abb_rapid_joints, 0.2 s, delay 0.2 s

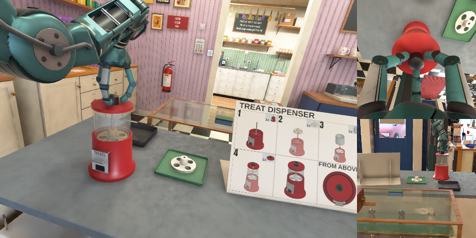R joints 0 55 63 40 -103 119, 646 65 247, 0 0 -100, -25 -97 0, 38, tips 0 -27 152, 24 14 151, -23 14 152. Torso joints 777. Base. Camera 184 -288 410, 90 28 -35, 34 -93 12
MoveAbsJ [0.3,55.3,62.6,39.6,-102.7,118.5], vmax, fine, tool0;
g_MoveTo 38.1;
Set_thumb [0.0,-27.3,152.1];
Set_index [24.1,13.9,151.5];
Set_middle [-23.4,13.5,151.9];
Set_torso [777.4];
Set_base [0.0,0.0,0.0];

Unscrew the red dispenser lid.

MoveAbsJ [-3.4,47.7,79.4,16.9,-90.3,158.9], vmax, fine, tool0;
g_MoveTo 34.8;
Set_thumb [0.0,-24.7,152.3];
Set_index [23.9,13.9,152.5];
Set_middle [-22.4,12.7,152.9];
